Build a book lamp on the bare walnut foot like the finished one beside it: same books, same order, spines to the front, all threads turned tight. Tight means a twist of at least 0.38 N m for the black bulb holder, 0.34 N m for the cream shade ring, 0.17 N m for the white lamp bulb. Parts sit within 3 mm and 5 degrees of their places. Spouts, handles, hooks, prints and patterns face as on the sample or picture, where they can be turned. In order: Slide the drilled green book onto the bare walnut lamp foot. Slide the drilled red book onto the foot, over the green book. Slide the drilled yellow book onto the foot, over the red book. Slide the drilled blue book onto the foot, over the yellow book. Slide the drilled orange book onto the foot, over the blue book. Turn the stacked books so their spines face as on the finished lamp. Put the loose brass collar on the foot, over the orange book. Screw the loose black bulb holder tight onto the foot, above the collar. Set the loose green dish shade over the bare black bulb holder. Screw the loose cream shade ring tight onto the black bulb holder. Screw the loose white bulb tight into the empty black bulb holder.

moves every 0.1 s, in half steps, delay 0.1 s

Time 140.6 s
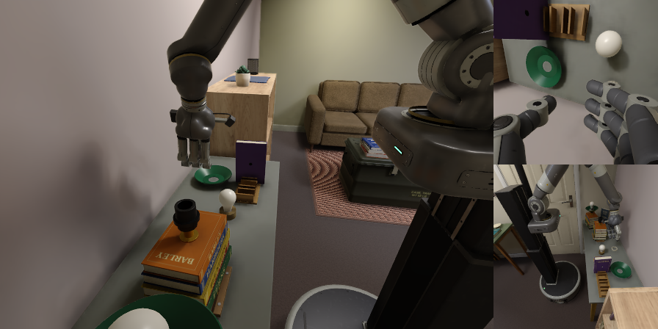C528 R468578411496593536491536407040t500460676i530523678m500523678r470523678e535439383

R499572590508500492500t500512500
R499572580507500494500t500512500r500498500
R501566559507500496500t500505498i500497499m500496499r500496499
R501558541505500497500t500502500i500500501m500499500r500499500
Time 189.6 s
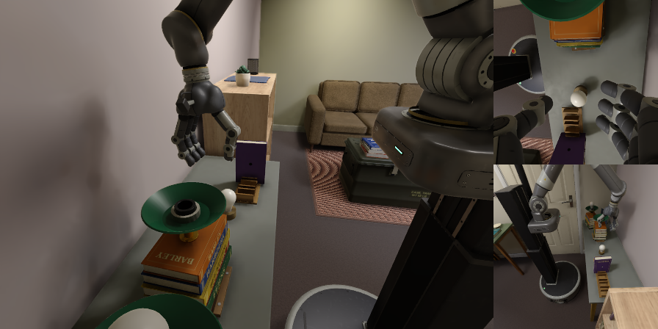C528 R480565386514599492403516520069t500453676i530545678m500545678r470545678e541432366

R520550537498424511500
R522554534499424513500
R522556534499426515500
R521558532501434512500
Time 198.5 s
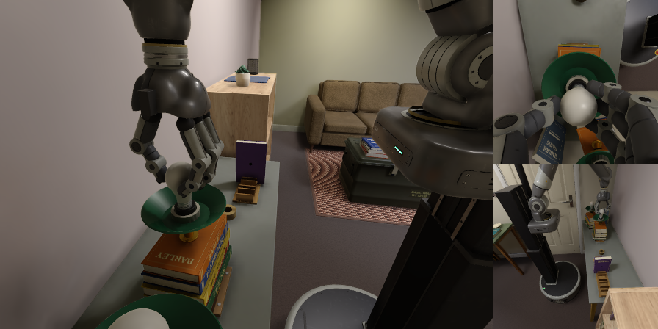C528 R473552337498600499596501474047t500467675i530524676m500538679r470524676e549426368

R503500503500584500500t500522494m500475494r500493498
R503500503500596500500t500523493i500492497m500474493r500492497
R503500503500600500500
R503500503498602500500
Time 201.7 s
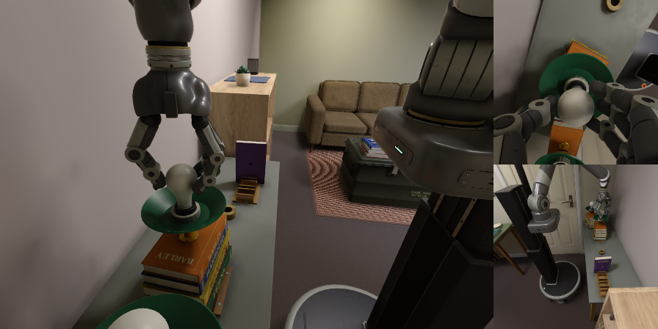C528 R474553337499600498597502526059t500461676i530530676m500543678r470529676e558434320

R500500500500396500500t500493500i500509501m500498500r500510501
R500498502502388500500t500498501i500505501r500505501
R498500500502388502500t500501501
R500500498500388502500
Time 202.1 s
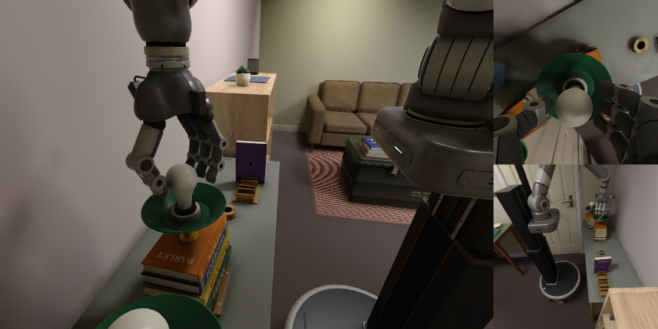C528 R474553338500600499551501586065t500454676i530541678m500542678r470541678e556430329

R500498500500388500500
R500498502502388500500t500501500
R498500500500388502500
R500500498500392502500
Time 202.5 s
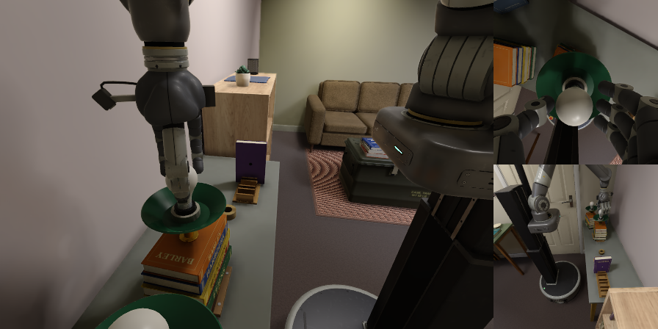C528 R474553337500600500467500594063t500455676i530541678m500542678r470541678e555427337

R500500500500394500500
R500500500500394500500
R500500500500394500500
R500500500500392500500
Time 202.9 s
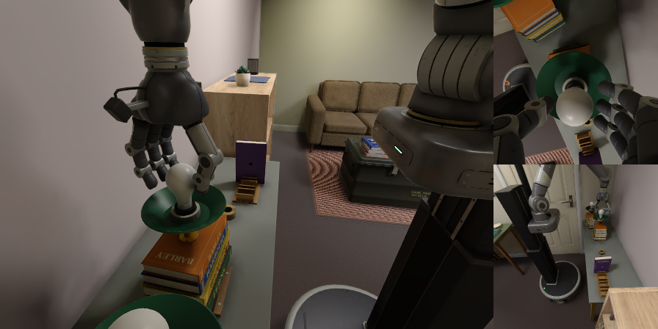C528 R473553337499600500408500539063t500455676i530541678m500542678r470541678e554426345

R500500500500392500500
R500500500500394500500
R502500500500394500500
R502498500500394500500
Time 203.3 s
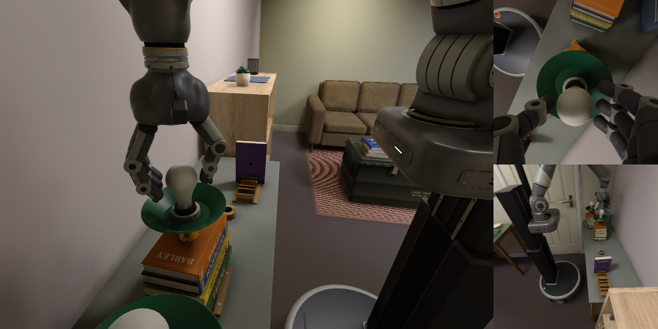C528 R473553337499600500409499458063t500455676i530541678m500542678r470541678e552425351

R500498500500394500500e496500517
R500500500500394500500
R502502498500394500500
R500500500500394500500
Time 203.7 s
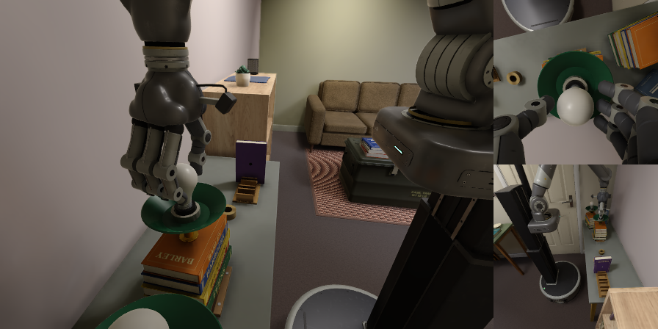C528 R474553337500600500469499405063t500455676i530541678m500542678r470541678e551425356

R500500502500394500500
R502500502500394500500
R502500500500394500500
R500500500500398502500
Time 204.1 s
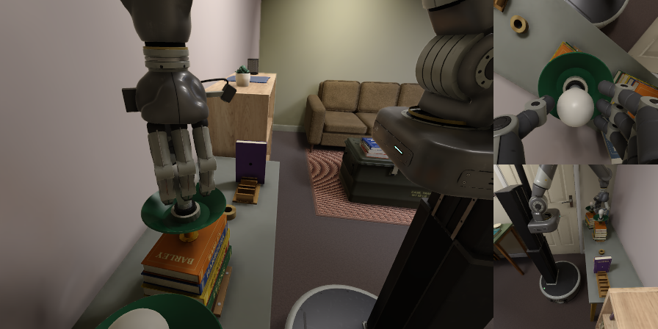C528 R474553337500600499549499413063t500455676i530541678m500542678r470541678e550425362

R500500502500406502500
R498500502500424500500t500508500i500493500m500492500r500493500
R494500501500448500500t500512500i500488500m500488500r500488500
R492500502500468500500t500512500i500488500m500488500r500488500
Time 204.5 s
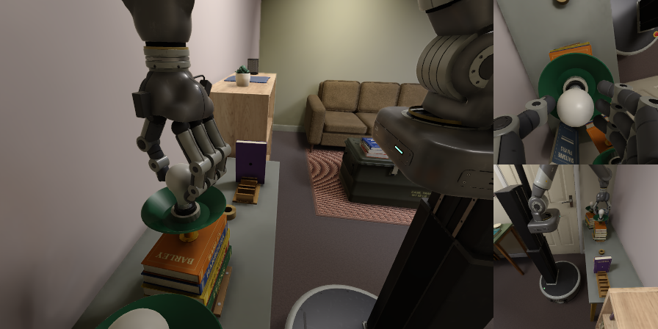C528 R474553337500600499592500460056t500459676i530538678m500538678r470538678e549426367

Rt500512500i500489500m500500499r500489500
Rt500506498i500499499m500494498r500499499
Rt500515495i500497498m500487497r500497498
Rt500522492i500494497m500480496r500494497
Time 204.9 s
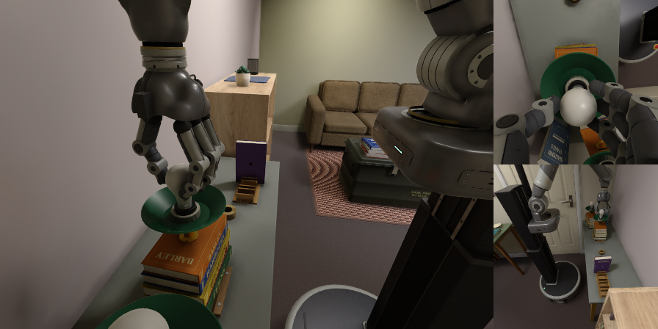C528 R473553337500600499595500469049t500466676i530528677m500539678r470528678e548427369

Rt500521492
R502498502500504500500t500523492i500492498m500477495r500491498
R502498502500528500500t500524492i500492499m500475495
R502498502500558500500
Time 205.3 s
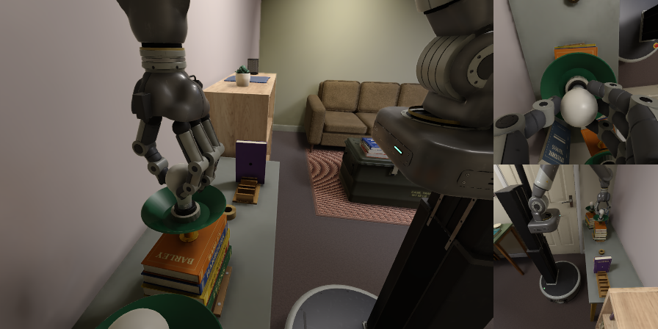C528 R473553337500600499594500466047t500468675i530524676m500538678r470524676e548427369

R503498503500584500500r500494499
R505498503500600500500i500494498
R504498501502604500500
R504498501502606500500e511494467
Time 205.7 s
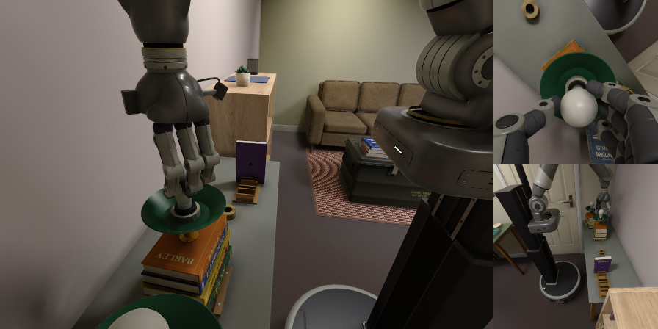C528 R473553338500600499552499415047t500468675i530523676m500538679r470523676e549426365

R504498501500606502500
R504498499500606502500
R504498499500606500500
R502498500500606498500
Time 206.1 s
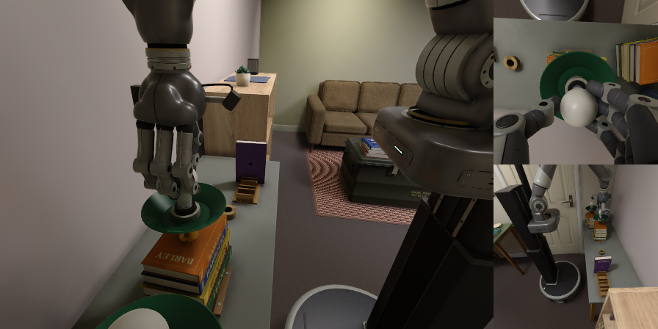C528 R474553338499600499473499404047t500468675i530523676m500538679r470523676e551425359

R502498498502606498500
R502498498502606500500
R502498498500606500500
R500498498500606500500
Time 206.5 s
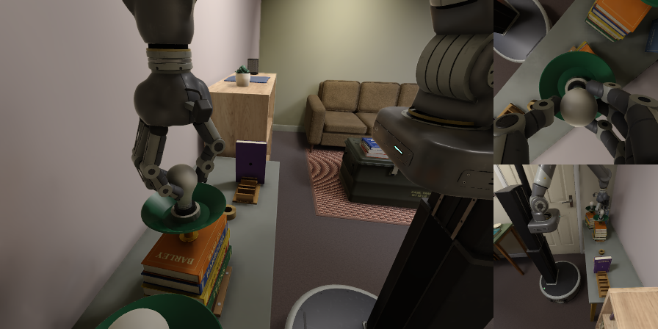C528 R475553338500600500411499454047t500468675i530523676m500538679r470523676e552425353

R500498498500604500500
R500498498500604498500e507504466
R498498498500606498500
R498498498500606500500
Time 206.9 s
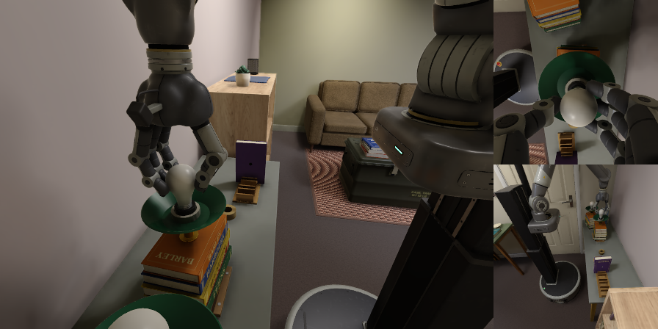C528 R475554337500600499406500533047t500468675i530523676m500538679r470523676e554425346

R498498498500606500500
R496498501500608498500
R496498501500610498500
R496498501500612500500
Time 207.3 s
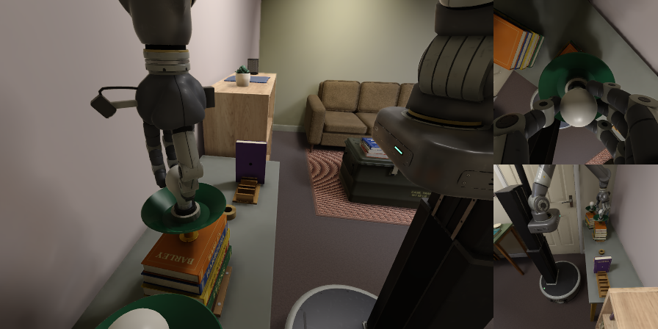C528 R474554336500600500461500592047t500468676i530523676m500538679r470523676e555427339

R497498503498612500500
R497498503498610500500
R497498505500610500500
R499498504500612500500
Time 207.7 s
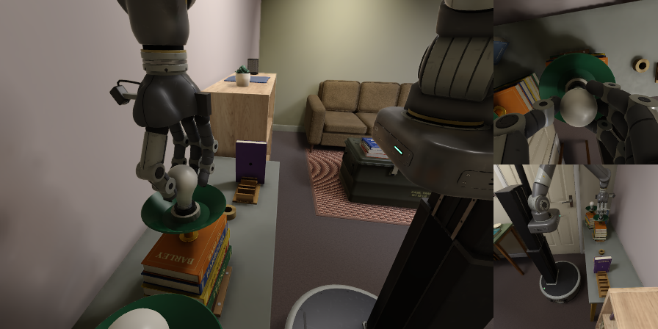C528 R473554336500600500544500590047t500468676i530523676m500538679r470523676e555430331

R499498504498608500500t500517495i500496499m500483497r500497499e506520454
R499498504498598500500t500505499i500499500m500495500r500499500
R501498504500584500500t500499500i500501500m500501500r500501500
R505498503500560500500t500498500i500502500m500502500r500502500
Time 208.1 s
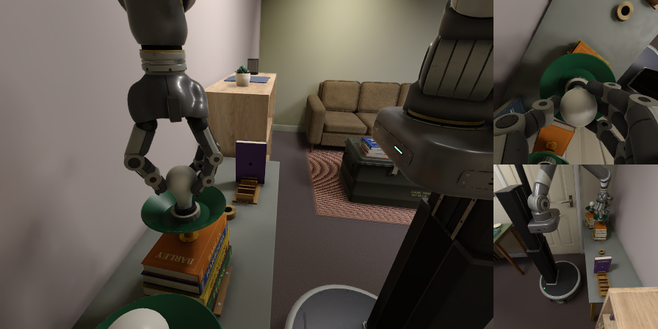C528 R473554337500600500595500531049t500467676i530524677m500539679r470523677e556434321

R507498503500534500500t500497500i500504500m500503500r500503500
R507498503500498500500t500497500i500506500m500504500r500506500
R507500503500464500500t500491499i500515501m500507499r500515501
R502500502500428500500t500491499m500504499r500514501
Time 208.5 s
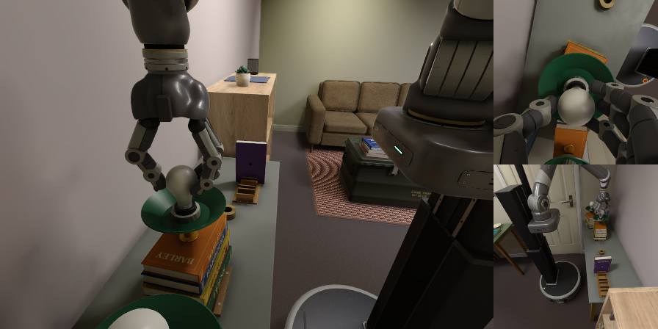C528 R474554337500600500598500517057t500461676i530529677m500542679r470528677e557436318

R500500502500400500500t500491499i500510501m500499499r500511501
R500498500500388502500t500498500i500505501
R500500500500388502500t500501500m500497500
R500500500500388500500
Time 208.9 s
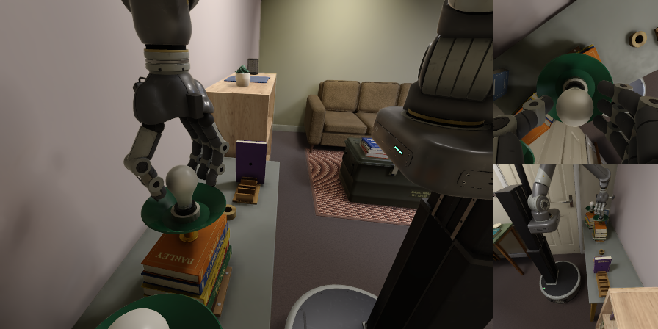C528 R474554337500600500559500580066t500454675i530541678m500543678r470541678e556431327

R498500500500388500500r500501500
R498498500500388500500
R500498502500388500500
R500498500500392500500
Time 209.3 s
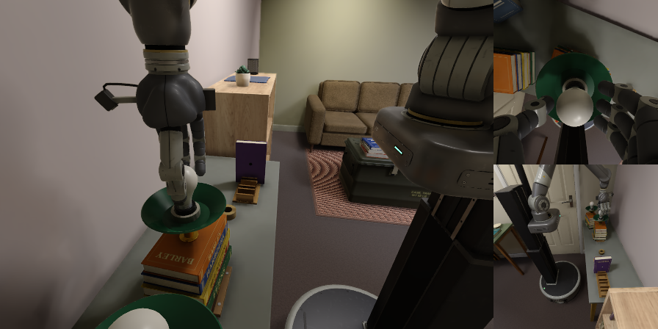C528 R474554337500600500476500597063t500455676i530541678m500542678r470541678e555428336

R500500500500394500500
R500500500500392500500
R500500500500392500500
R500500500500394500500
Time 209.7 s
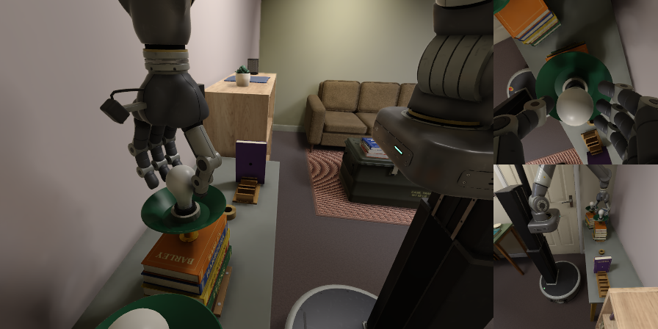C528 R474554337500600500412500547063t500455676i530541678m500542678r470541678e553426344

R500500500500396500500
R500500500500394500500
R500500500500394500500
R500500500500394500500
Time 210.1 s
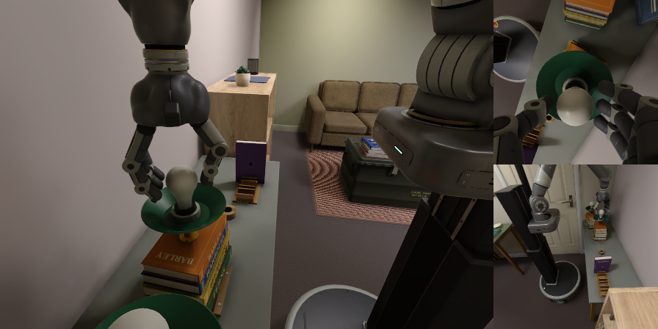C528 R473554337500600500405499468063t500455676i530541678m500542678r470541678e552426350

R502500500500394500500
R502500500500394500500e496500519
R500500500500392500500
R500500500500394500500
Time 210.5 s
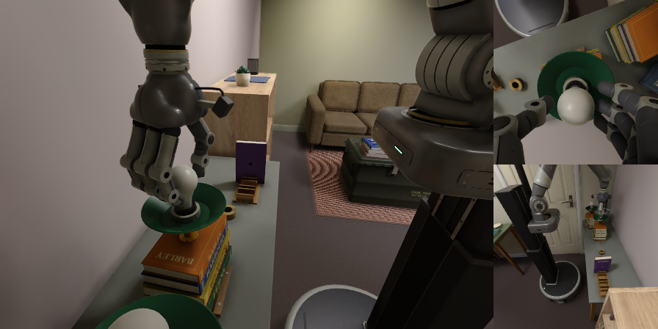C528 R474554337500600499459499409063t500455676i530541678m500542678r470542678e551425356

R500500502500394500500
R502500502500394500500
R502500500500394502500
R502500500500396502500
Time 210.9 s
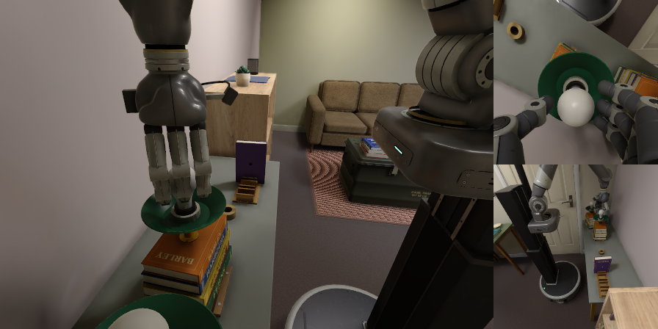C528 R474554337500600499540500408063t500455676i530541678m500542678r470542678e549426362

R500500500500406500500
R498500502500422500500t500506500i500493500m500493500r500494500
R495500503500444500500t500512500i500488500m500488500r500488500
R493498504500468500500t500512500i500488500m500488500r500488500
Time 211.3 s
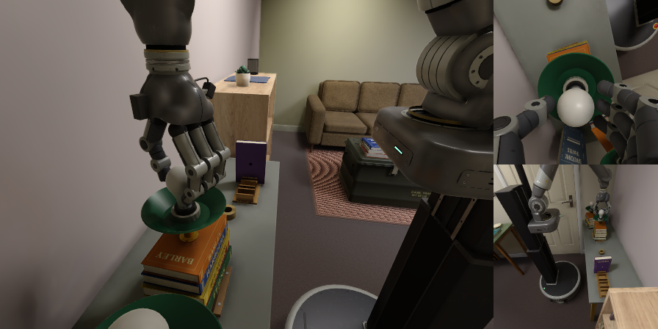C528 R474554337500600499588500453058t500458676i530538678m500539678r470539678e548426367

R494498501500486500500t500512500i500494500m500500499r500489500
Rt500499500i500495500m500500499r500496500
Rt500501500i500499500m500497499r500500501
Rt500507498i500496499m500491499r500498499
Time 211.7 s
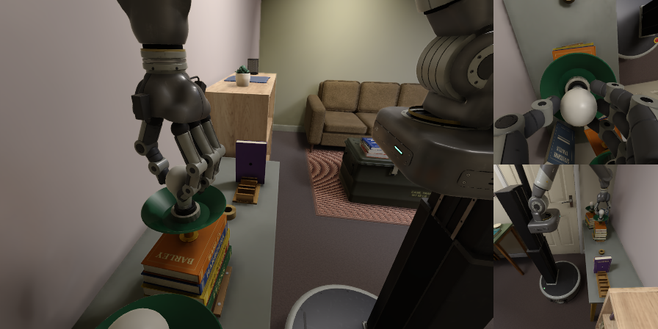C528 R473554338500600499593500462052t500465676i530528678m500540678r470528678e547427369

R502500500500512500500t500519495i500492498m500486498r500493498
R500500502500540500500t500527491i500487496m500482496r500488496
R502500502500570500500
R504500501500590500500t500525491i500490497m500479495r500490497
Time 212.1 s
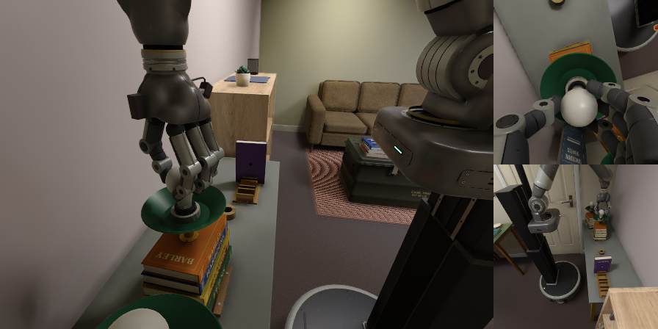C528 R473554338500600499582500443047t500468675i530523677m500539678r470524677e548427368

R504500501500602500500
R504498501500606500500e509494467
R504498499500606500500
R504498499500606500500
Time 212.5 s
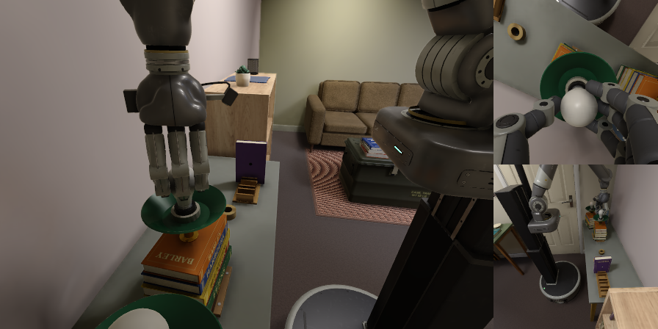C528 R474554338500600500518500402047t500468675i530523677m500539678r470524677e550426362

R502498500500606500500
R502498498500606500500
R502498498498606500500
R502498498498604500500
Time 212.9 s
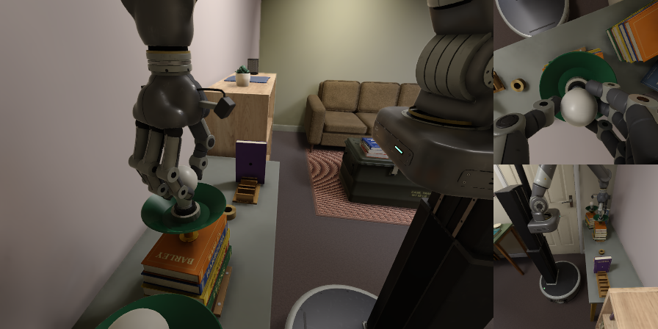C528 R474554338500600500441500420047t500468675i530523677m500539678r470524677e551425356

R500498498500606500500
R500498498500606500500
R500498498500606500500
R498498498500606500500e507504466
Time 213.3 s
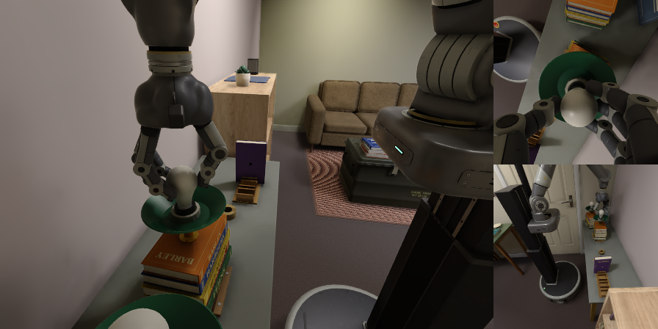C528 R475554337500600500401500488047t500468675i530523677m500539678r470524677e553425350

R498498498498606500500
R498498498500606500500
R496498501500606500500
R496498501500590500500
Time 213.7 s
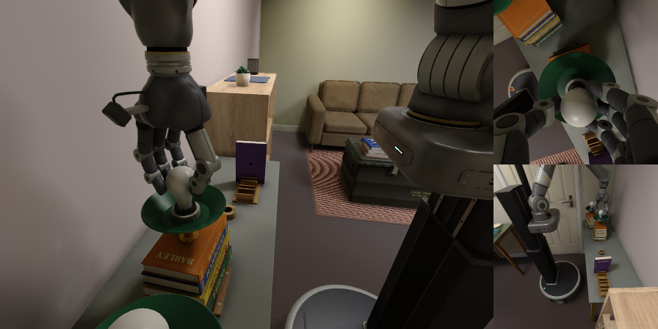C528 R474554336500600500424500565047t500468675i530523677m500539678r470523677e554426343

R498498502500560500500
R498498502500542500500
R498498502500536500500
R499498504500536500500
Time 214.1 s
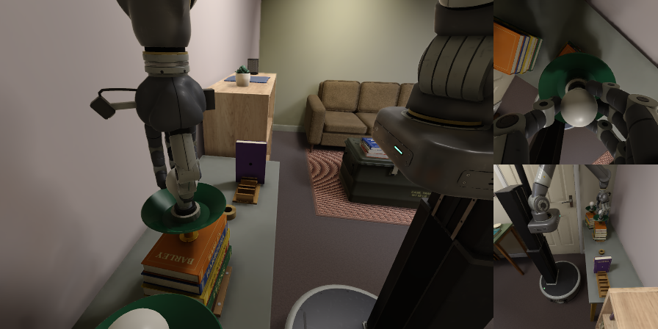C528 R474554336500600500461500592047t500468675i530522677m500539678r470523677e554427339

R499498504500536500500
R499498504500536500500
R501498504500536500500
R501498504500536500500
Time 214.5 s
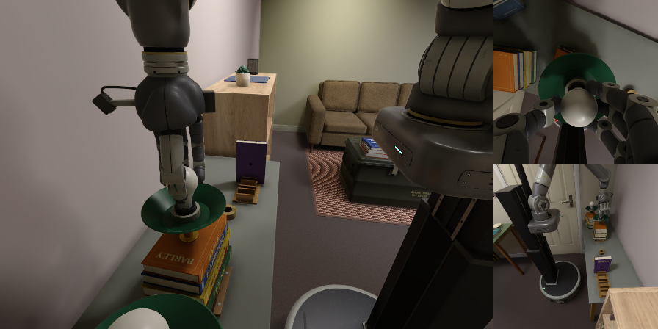C528 R474554336500600500488500599047t500468675i530522677m500539678r470523677e554428336

R501498504500536500500
R501498504500536500500
R501498504500536500500
R499498504500550500500
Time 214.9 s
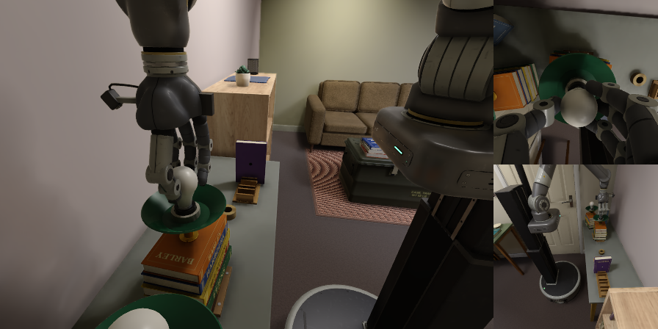C528 R473554336500600500517500599047t500468675i530522677m500539678r470523677e555429334

R499498504500580500500
R499498504500604500500e507518456
R499498506500610500500
R501498504500606500500t500514496i500496499m500488498r500495499
